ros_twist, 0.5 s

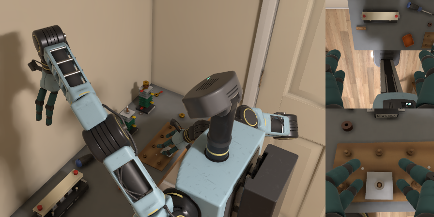R 386 -327 51, 70 -1 -71, -1 -100 0, 55, tips 19 -36 131, 19 36 131, -19 35 131, -19 -36 131. L 505 119 514, 0 0 -100, 0 -100 0, 112, tips 19 66 131, 19 -66 131, -19 -66 131, -19 66 131. Base. Camera -214 786 1302, 38 -67 -64, -86 -51 3

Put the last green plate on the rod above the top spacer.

right_twist: {linear: {x: 0.000, y: -0.001, z: -0.027}, angular: {x: 0.00, y: 0.00, z: 0.00}}
right_gripper: {position: 0.055}
right_thumb: {thumb_x: 0.000, thumb_y: 0.000, thumb_z: 0.000}
right_index: {index_x: 0.000, index_y: 0.000, index_z: 0.000}
right_middle: {middle_x: 0.000, middle_y: 0.000, middle_z: 0.000}
right_ring: {ring_x: 0.000, ring_y: 0.000, ring_z: 0.000}
left_twist: {linear: {x: 0.000, y: 0.000, z: 0.000}, angular: {x: 0.00, y: 0.00, z: 0.00}}
left_gripper: {position: 0.112}
left_thumb: {thumb_x: 0.000, thumb_y: 0.000, thumb_z: 0.000}
left_index: {index_x: 0.000, index_y: 0.000, index_z: 0.000}
left_middle: {middle_x: 0.000, middle_y: 0.000, middle_z: 0.000}
left_ring: {ring_x: 0.000, ring_y: 0.000, ring_z: 0.000}
cmd_vel: {linear: {x: 0.000, y: 0.000}, angular: {z: 0.000}}
